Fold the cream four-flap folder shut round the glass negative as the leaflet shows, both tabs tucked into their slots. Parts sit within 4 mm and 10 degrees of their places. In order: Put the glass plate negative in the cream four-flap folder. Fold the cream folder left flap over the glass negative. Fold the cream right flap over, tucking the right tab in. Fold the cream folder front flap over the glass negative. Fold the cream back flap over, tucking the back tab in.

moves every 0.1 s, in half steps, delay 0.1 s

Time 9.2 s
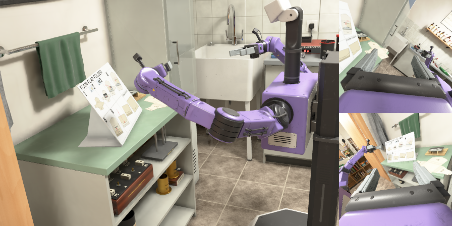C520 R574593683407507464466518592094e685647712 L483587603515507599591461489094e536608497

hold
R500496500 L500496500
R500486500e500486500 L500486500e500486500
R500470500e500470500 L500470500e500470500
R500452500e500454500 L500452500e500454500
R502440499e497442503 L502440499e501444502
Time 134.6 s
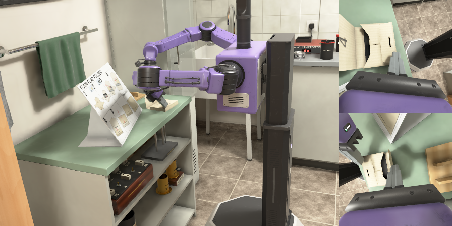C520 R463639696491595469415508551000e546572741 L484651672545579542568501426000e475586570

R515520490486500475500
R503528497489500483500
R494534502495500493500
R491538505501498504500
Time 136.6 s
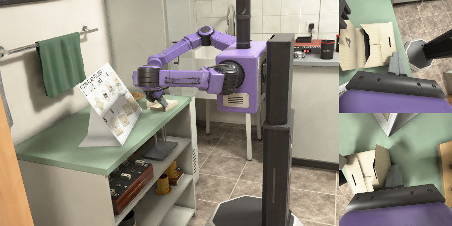C520 R463656696484595474414500552000e545578743 L484651672545578542568501426000e475586570

R501492497
R503488497
R505486496
R507486495
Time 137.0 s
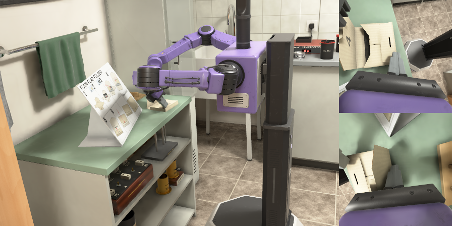C520 R463655696484595474414499552000e545577743 L484651672545578542568500426000e475586570

R509488495
R512490491e506484500
R515494490
R518498487
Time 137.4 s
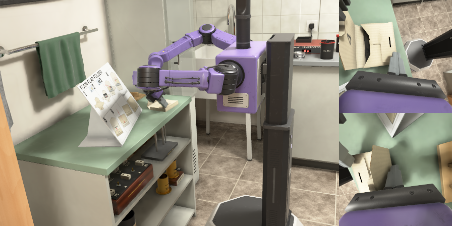C520 R465652695483595474414499552000e547574743 L484651672545579542568500426000e475586570

R522502485
hold
R507506495
R484502508
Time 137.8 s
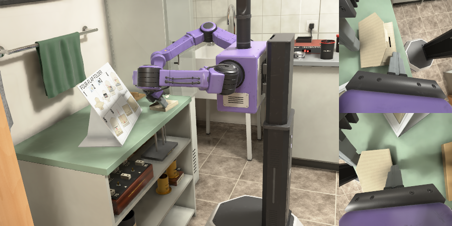C520 R468651693483595474414499552000e548573744 L484651672545579542568501426000e475586570

R469494519
R465474520
R473454514
R486458508
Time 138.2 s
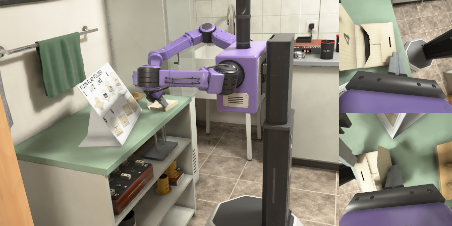C520 R463646696484595474414500551000e546573742 L484651672545578542568501426000e475586570

hold
R496496501
hold
hold
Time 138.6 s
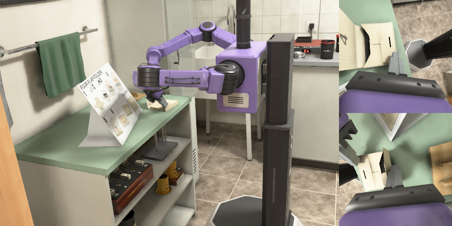C520 R463645696484595474414500552000e547572742 L484651672545579542568501426000e475586570

R504502499 L500512500
R509504496500502500500 L500510500
R514502492
R517500489 L502508499
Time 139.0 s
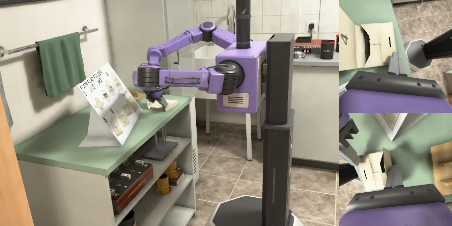C520 R465645695484595474415500552000e548572743 L484651672545579542568500426000e475586570

R521500488
R523502487
R523504487
R521506488
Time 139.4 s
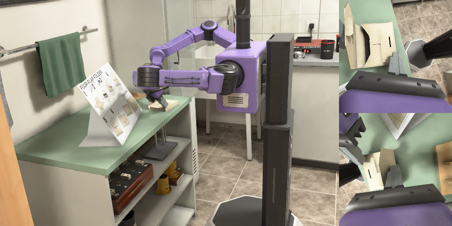C520 R468645693483595474415500552000e549571744 L484651672545579542568501426000e475586569

R521510488
R519512488
R519514488
R517516489
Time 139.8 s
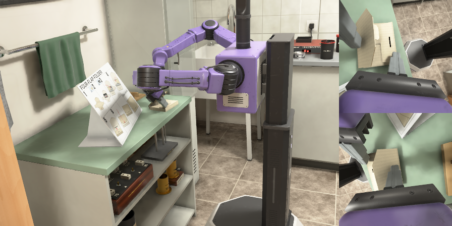C520 R472647691483595474415500552000e551570745 L484651672545579542568501426000e475586569

R515518490
R514518491 L502508499
L502506499
R503508497
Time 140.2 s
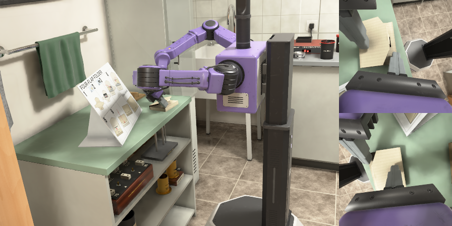C520 R474649690484595474415500552000e551571745 L484651672545579542568501427000e475586569

hold
R500502500
hold
hold
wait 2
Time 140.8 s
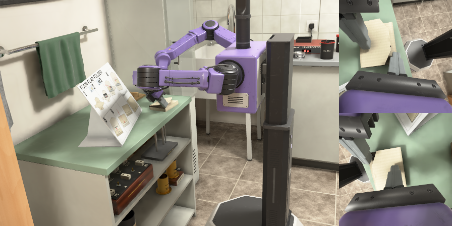C520 R474650690484595474415500552000e551571745 L484651672545579542568501427000e475586569

R500500500
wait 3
R500504500
hold
hold
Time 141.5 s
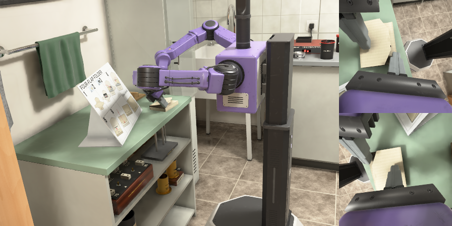C520 R474650690484595474415500552000e551571745 L484651672545579542568501427000e475586569

R500504500
hold
R500504500
R500504500
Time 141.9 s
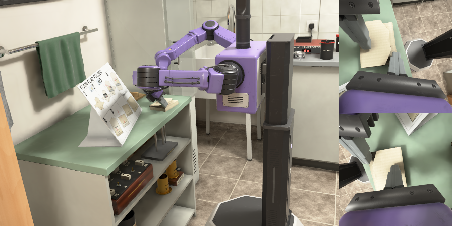C520 R474650689484595474415500552000e551571745 L484651672545579542568501427000e475586569

R502506499
hold
hold
hold
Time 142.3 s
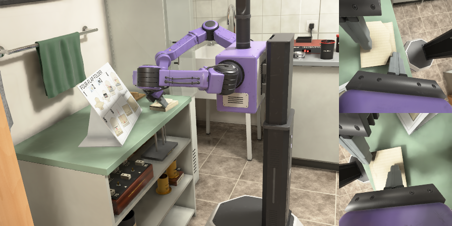C520 R475651689484595474415500552000e551571745 L484651672545579542568501427000e475586569

hold
R500504500
hold
hold
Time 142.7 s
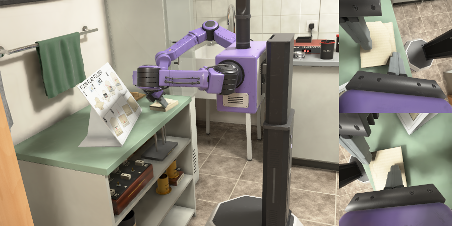C520 R475651689484595474415500552000e551571745 L484651672545579542568501427000e475586569

hold
R501492502
R503478503 L502504499
R516454513 L502494499
R531436525 L502482495
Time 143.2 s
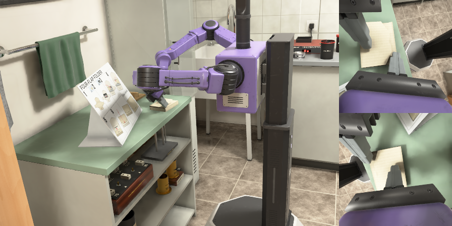C520 R476647691484595474415500552000e553570746 L484650672545579542568500426000e475586569

R545426534 L504458477
R550426534500500500540 L508436459e515464456
R537448524500500500540 L510426443
R520474512499500498540 L509428441500500500540
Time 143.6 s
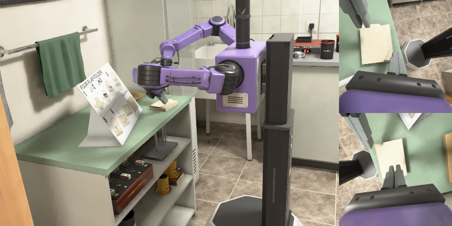C520 R483636696483595474415499552037e563565751 L485642667545579542568501427000e477581563

R506494504501500497540 L504450455499500498540
R498500501501500497540 L502474478499500498540
R498500501500500500518 L502492493499502498540
L502498499500502500540
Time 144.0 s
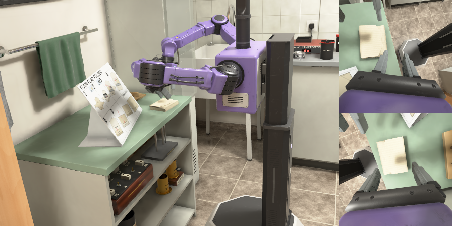C520 R483635696484595474415500553094e564565751 L486635661545579542568500427068e480579557

L500500500500500500526
hold
hold
L500500500
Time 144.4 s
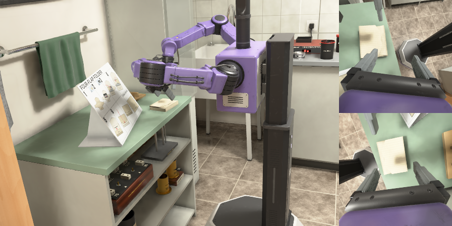C520 R483635696483595474415500553094e564565751 L486635661545579542568500427094e480579557

hold
hold
hold
hold
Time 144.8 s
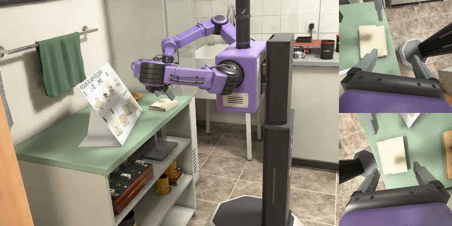C520 R483635696483595474415500553094e564565751 L486635661545579542568500427094e480579557

hold
hold
hold
hold
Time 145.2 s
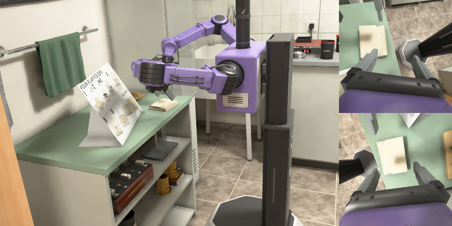C520 R483635696484595474415500553094e564565751 L486635661545579542568500427094e480579557

done
